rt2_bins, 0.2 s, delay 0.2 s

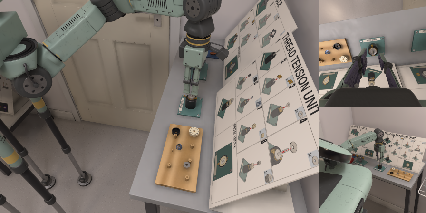R 758 -60 98, 0 0 -100, 40 92 0, 32. Camera 641 -589 529, 1 71 -70, 100 -4 -2

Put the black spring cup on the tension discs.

0 119 111 127 128 128 86 178
